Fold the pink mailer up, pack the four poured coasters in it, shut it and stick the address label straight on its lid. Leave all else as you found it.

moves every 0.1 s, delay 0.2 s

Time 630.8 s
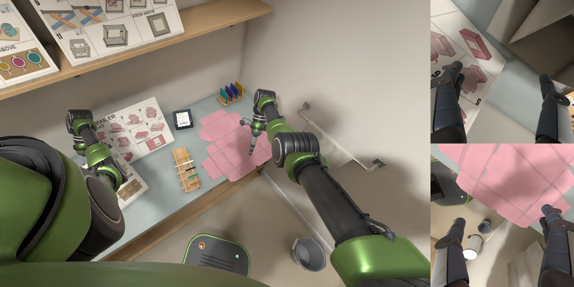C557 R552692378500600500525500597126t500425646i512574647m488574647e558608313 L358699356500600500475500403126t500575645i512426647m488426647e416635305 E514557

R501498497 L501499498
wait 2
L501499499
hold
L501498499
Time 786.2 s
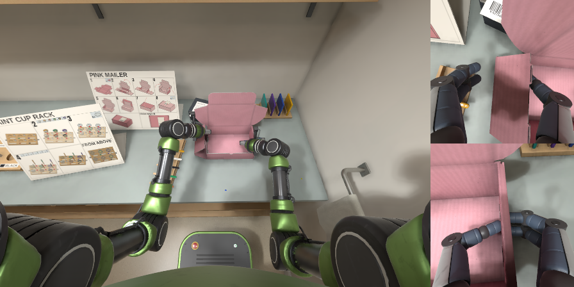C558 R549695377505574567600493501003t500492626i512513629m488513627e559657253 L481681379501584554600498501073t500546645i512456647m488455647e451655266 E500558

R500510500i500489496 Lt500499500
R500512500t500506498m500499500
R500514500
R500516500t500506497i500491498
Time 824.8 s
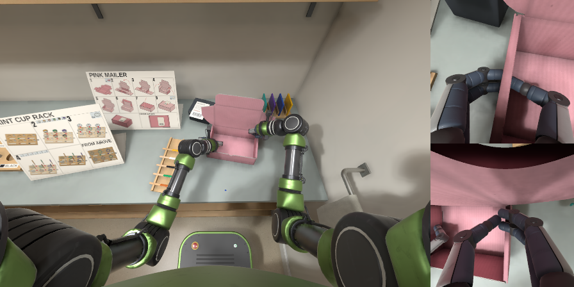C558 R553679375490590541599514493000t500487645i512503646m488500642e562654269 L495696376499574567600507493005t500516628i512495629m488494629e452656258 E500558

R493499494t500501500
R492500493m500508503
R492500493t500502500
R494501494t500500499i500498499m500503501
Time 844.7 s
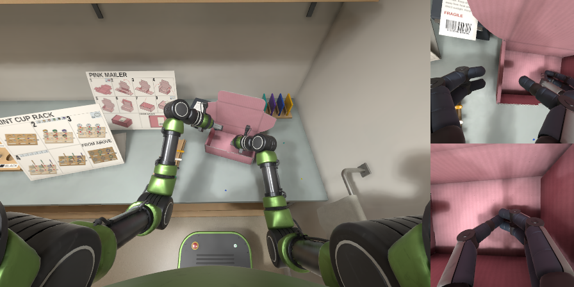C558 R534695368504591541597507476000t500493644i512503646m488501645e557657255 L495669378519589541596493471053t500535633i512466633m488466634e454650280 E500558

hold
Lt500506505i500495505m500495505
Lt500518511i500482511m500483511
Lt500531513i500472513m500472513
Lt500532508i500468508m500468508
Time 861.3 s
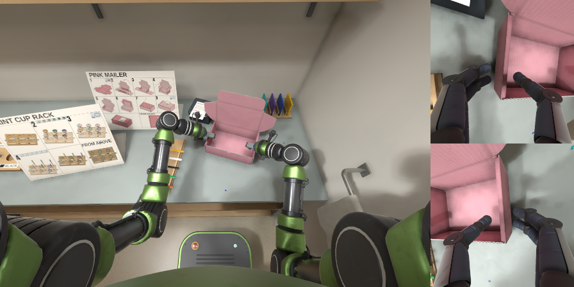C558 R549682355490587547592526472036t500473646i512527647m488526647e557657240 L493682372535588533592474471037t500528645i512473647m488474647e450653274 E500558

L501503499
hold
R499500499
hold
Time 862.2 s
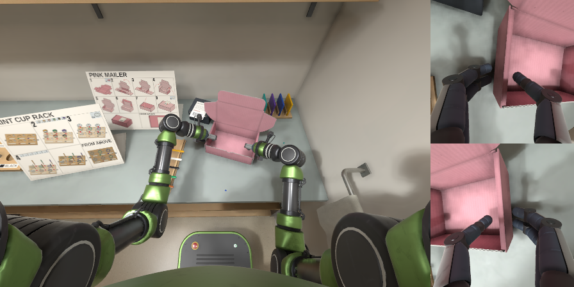C558 R549685356490587548592526472030t500476646i512523647m488523647e557657240 L494685373535588533592474471032t500525645i512476646m488476647e450653274 E500558

Rt500506500i500494500m500495500 Lt500496500i500505500m500505500
Rt500506500i500494500m500495500 Lt500496500i500505500m500505500
Rt500506500i500494500m500495500 Lt500496500i500505500m500505500
Rt500506500i500494500m500495500 Lt500496500i500505500m500505500
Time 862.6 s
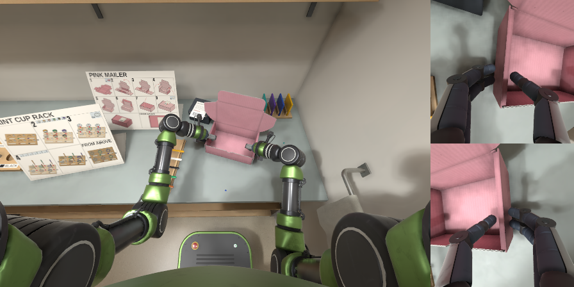C558 R549685356490587548592526472017t500483646i512517647m488518647e557657240 L494685373535588533592474471022t500521645i512482647m488482647e450653274 E500558

Rt500506500i500494500m500494500 Lt500496500i500505500m500505500
Rt500501500i500494500m500499500 Lt500496500i500505500m500505500
Rt500504498i500497498m500497498 Lt500496501i500505500m500500499
Rt500507496i500495497m500494497 Lt500496501i500505500m500500499
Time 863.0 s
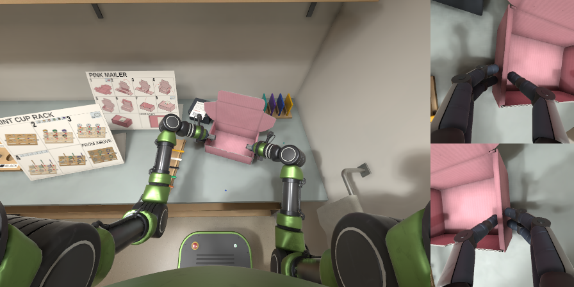C558 R549685356490587548592526472008t500488646i512512648m488514648e557657240 L494685373535588533592474471013t500516645i512487647m488486647e450653274 E500558

Rt500510495i500493496m500492497 Lt500496500i500501499
Lt500498499i500502499m500502500
Lt500496498i500504498m500504499
Rt500508497 Lt500493496i500508497m500507498
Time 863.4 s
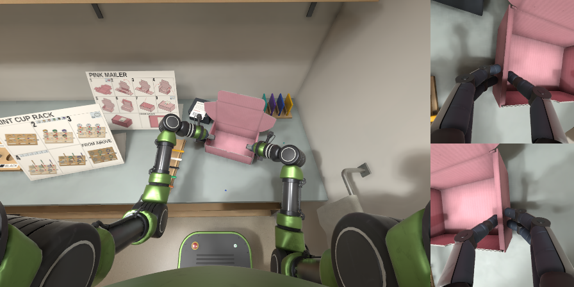C558 R549685356490587548592526472006t500489645i512512647m488514647e557657240 L494685373535588533592474471009t500513646i512489647m488486646e450653274 E500558

Lt500492497m500507498
Lt500492497i500508497
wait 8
L499499499500499500500
R499499500500498500500 L498499497500498500500
R498499502500496500500 L496499495500496500500
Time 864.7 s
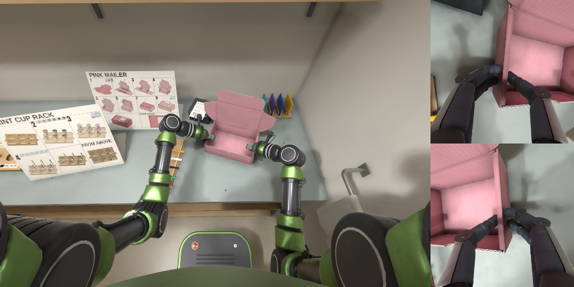C558 R549685356490587548592525472006t500489645i512511647m488514647e557657240 L494685373535588533592474472007t500512645i512490646m488487646e450653274 E500558

R497499504500494500500 L494499492500494500500
R496499506500492501500 L492499489500492500500
R494499507500490501500 L490499487500490500500
R493499508500489501500 L489500485500489500500
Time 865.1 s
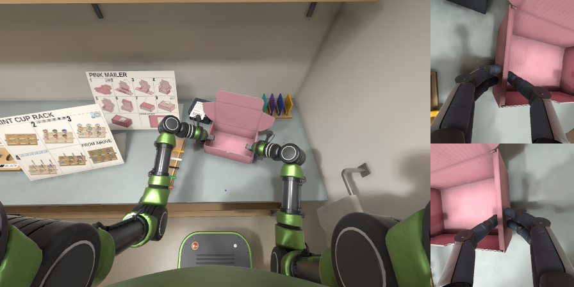C558 R548685357487588547594526478006t500489645i512512647m488514647e558657243 L492685370532588535594474478006t500512645i512490646m488487646e450654270 E500558

R492499508500488500500 L488500484500488499500
R492499509500488500500 L489499484501488499500
R492499509500488500500 L489499485501488500500
R492499508500489500500 L491499486500489500500t500493497m500507497
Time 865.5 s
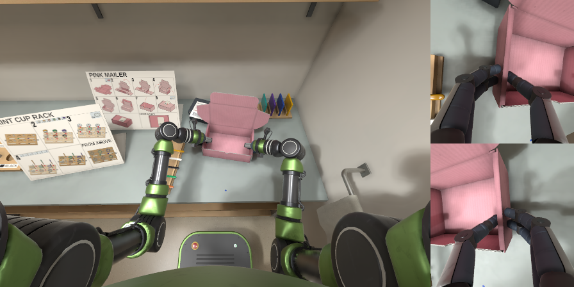C558 R546685359482588545596526488006t500489645i512512647m488514647e559657249 L488685367528588539596474488006t500512645i512490646m488487646e449656262 E500558

R493499507500490500500 L492499487500490500500
R494499505500492500500 L494499490500493500500
R495499504 L495500492500495500500
R497499502500497500500 L497499495501497500500
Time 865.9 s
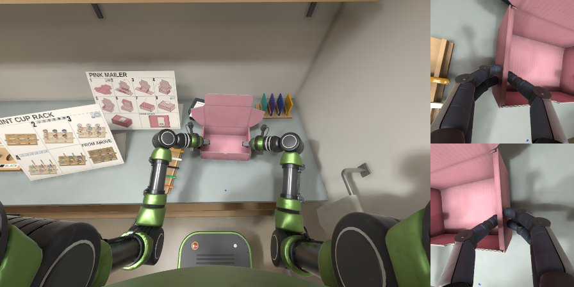C558 R544685362477588542597526499006t500489645i512512647m488514647e560657254 L486685363524588542597474499006t500512645i512490646m488488646e449657255 E500558

R498500501
hold
hold
hold
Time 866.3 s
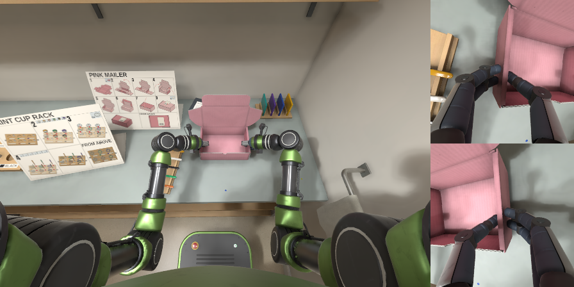C558 R543685363476588542597525501006t500489645i512512647m488514647e560657256 L485685362523587543597474501006t500512645i512490646m488488646e448657253 E500558

Rt500505498i500496498m500496498 Lt500496499i500504499m500504499
Rt500501500i500499500m500499500 Lt500499500i500501500m500501500
Rt500499500i500501500m500501500 Lt500501500i500499500m500499500
Rt500497500i500502500m500502500 Lt500502500i500498500m500497500
Rt500496500i500504500m500504500 Lt500504499i500496499m500496499
Rt500492500i500506500m500506500 Lt500506500i500492500m500494500
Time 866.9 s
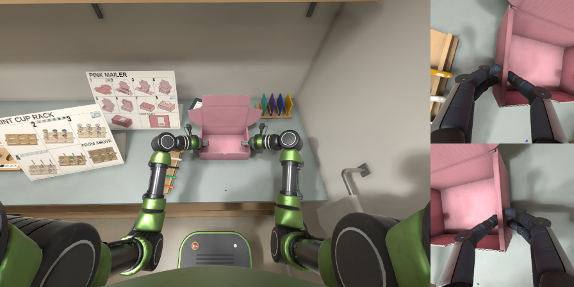C558 R543685363476588542597525501010t500488646i512513647m488515647e560657256 L485685362523587543597474501010t500514646i512489647m488486647e448657253 E500558

Rt500485500i500514500m500514500 Lt500514500i500484500m500486500
Rt500479500i500520500m500520500 Lt500515500i500483500m500486500
Rt500477500i500522500m500522500 Lt500512500m500489500
Rt500484500m500514500
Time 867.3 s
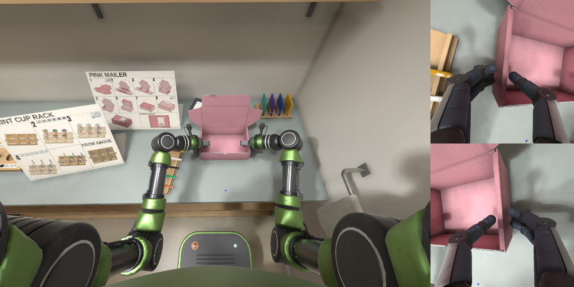C558 R543685363476588542597526501035t500474646i512525647m488527647e560657256 L485685362523587543597474501033t500526646i512476647m488475646e448657253 E500558

hold
hold
hold
hold
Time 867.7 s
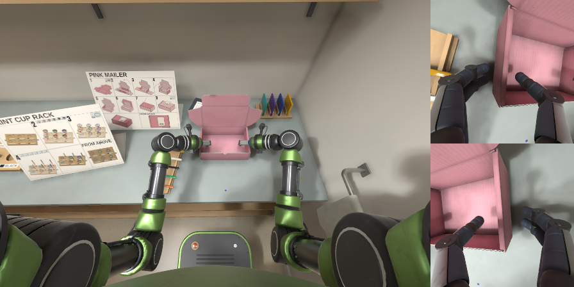C558 R543685363476588542597526501065t500458646i512540647m488541647e560657256 L485685362523587543597474501045t500532645i512469646m488470646e448657253 E500558

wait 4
R501493497 L499494498
R505480493 L495481494
R512466491 L488467491
R521458491501501499500 L478458490
R534458497502501496500 L467456491501500501500
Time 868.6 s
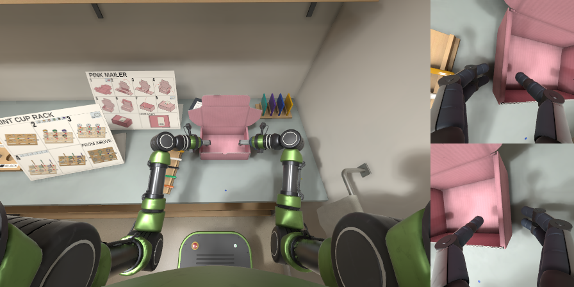C558 R544680361476588542597526501065t500458646i512540647m488541647e560657256 L484680361523587543597474501045t500532645i512469646m488470646e448657253 E500558

R549466508504501493500 L455459493502500502500
R560475520505500490500 L446462495503500504500
R564483532506500488500 L440464496503500504500
R558487544507500487500 L445468497503499504500
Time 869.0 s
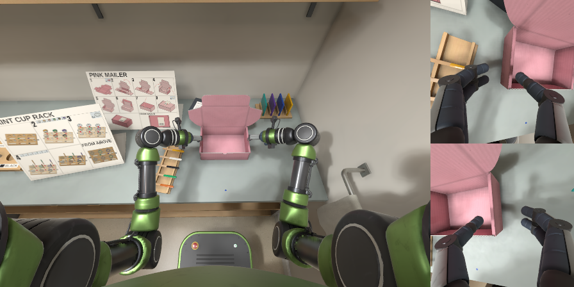C558 R557669363481587545598520501065t500458646i512540647m488541647e563656261 L472667359522587545597476501045t500532645i512469646m488470646e447657254 E500558

R545490556507501486500 L461478497
R530492567507501486500
R515494574507501487500
R504495577506501488500
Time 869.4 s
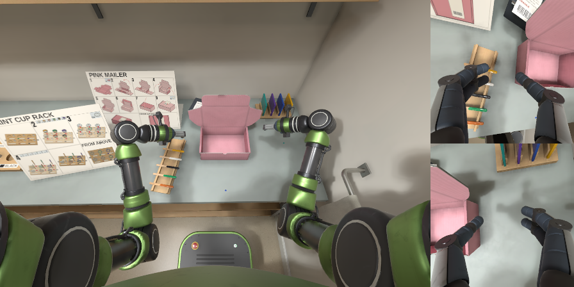C558 R573666379493585551600507502065t500458646i512540647m488541647e568652275 L458660358519586547598478501045t500532645i512469646m488470646e445656257 E500558

R495495578506501490500
R490492577504500492500
R484489576503500495500
R483487566
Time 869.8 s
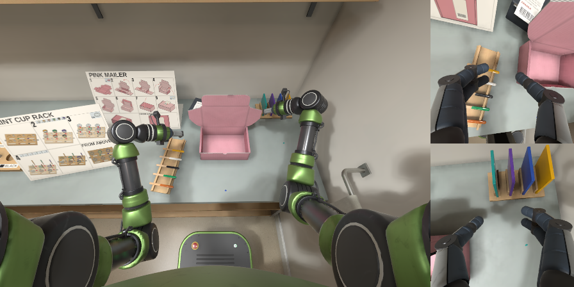C558 R574664406504583556600494502065t500458646i512540647m488541647e570644292 L457659358518586547598479501045t500532645i512469646m488470646e445656257 E500558

R486490545
hold
hold
hold
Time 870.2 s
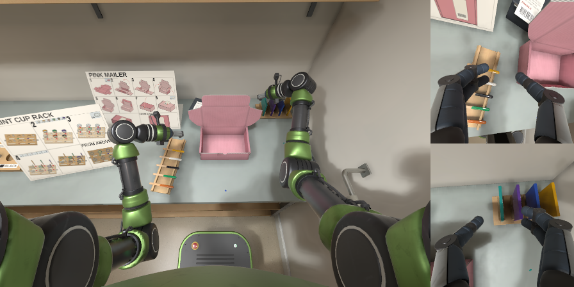C558 R570662420505582557600493501065t500458646i512540647m488541647e570634305 L457659358518586547598479501045t500532645i512469646m488470646e445656256 E500558

hold
hold
hold
R500505503t500502500i500498500m500498500
R501511506t500505500i500495500m500495500
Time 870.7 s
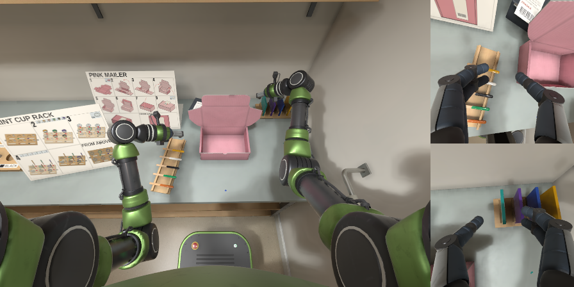C558 R570661421505582557600493501065t500458646i512540647m488541647e569634306 L457659358518586547598479501045t500532645i512469646m488470646e445656257 E500558

R502518510
R503523512t500505500i500495500m500495500
R503526514t500505500i500495500m500495500
R502527514t500505500i500495500m500495500
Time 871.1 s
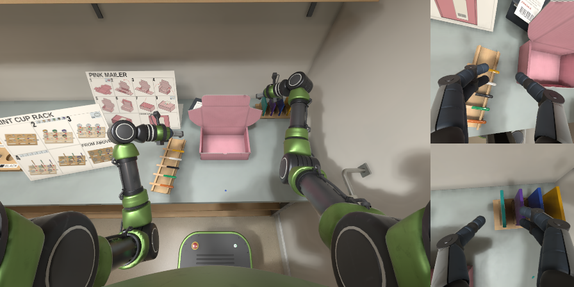C558 R570666424505582557600493501056t500463646i512536647m488536647e570632308 L457659358518586547598479501045t500532645i512469646m488470646e445656257 E500558

R501525513t500505500i500495500m500495500
R500521510t500506500i500494500m500494500
R500515508t500506500i500494500m500494500
R501511505t500506500i500494500m500494500
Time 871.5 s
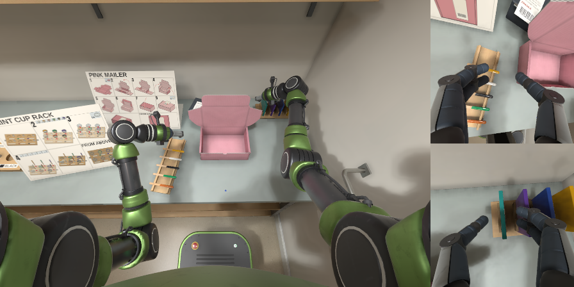C558 R571674428505582557600493501045t500468646i512530647m488531647e570629311 L457659358518586547598479501045t500532645i512469646m488470646e445656257 E500558

Rt500506500i500494500m500494500
R501503501t500506500i500494500m500495500
Rt500506500i500494500m500495500
Rt500506500i500494500m500495500
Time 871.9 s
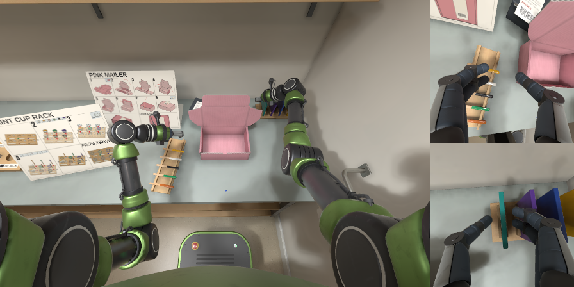C558 R571677430505582557600493501030t500476646i512524647m488522647e570627313 L457659358518586547598479501045t500532645i512469646m488470646e445656257 E500558

Rt500506500i500494500m500495500
Rt500506500i500494500m500494500
Rt500506500i500494500m500494500
Rt500506500i500494500m500494500
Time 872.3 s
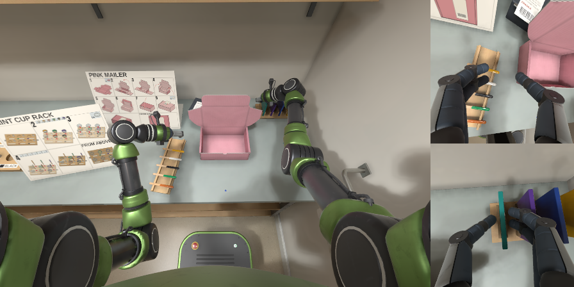C558 R571678430505582557600493501015t500483646i512516647m488516647e570627313 L457659358518586547598479501045t500532645i512469646m488470646e445656257 E500558

Rt500506500i500494500m500494500
R500498499t500506500i500494500m500494500
R500494499t500506500i500494500m500494500
R500487499t500503499i500497499m500498499
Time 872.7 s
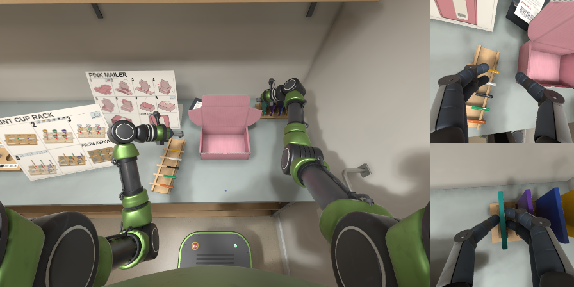C558 R571678430505582557600493501005t500488646i512511648m488511647e570627313 L457659358518586547598479501045t500532645i512469646m488470646e445656257 E500558

R500476499t500507496i500494497m500495497
R500465499t500511494i500491496m500492496
R500454499t500512494i500490496m500491496
R499447498i500491496
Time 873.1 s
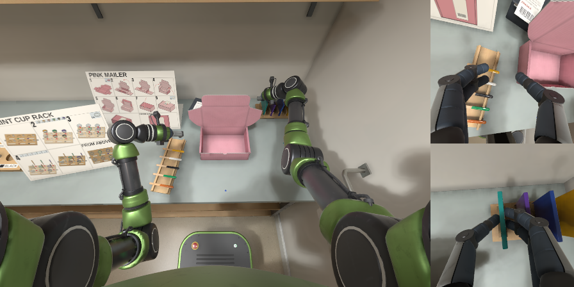C558 R571672430505582557600493501004t500490646i512510647m488510647e570627313 L457659358518586547598479501045t500532645i512469646m488470646e445656257 E500558

R499445498
R499450498
R500464499
R500479499
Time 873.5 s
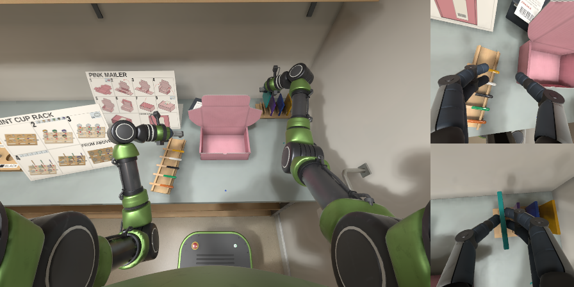C558 R571656430505582557600493501003t500490645i512510647m488510647e571626314 L457659358518586547598479501045t500532645i512469646m488470646e445656257 E500558

hold
hold
hold
hold
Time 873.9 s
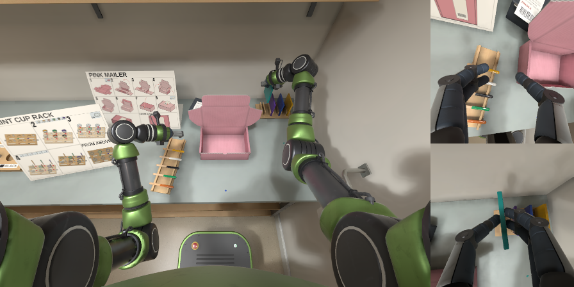C558 R571651430505582557600493501003t500490645i512510647m488510647e571625315 L457659358518586547598479501045t500532645i512469646m488470646e445656257 E500558

hold
hold
R500498499
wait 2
R496499473
R492499446
R490500423
R491498414500500501500
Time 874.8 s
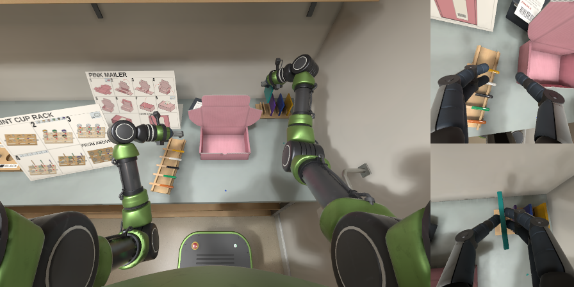C558 R570651424505582557600493501003t500490645i512510647m488510647e570629310 L457659357518586547598479501045t500532645i512469646m488470646e445656256 E500558

R493499411500500503500
R494499411500500504500
R493500411500500505500
R488501414499500506500
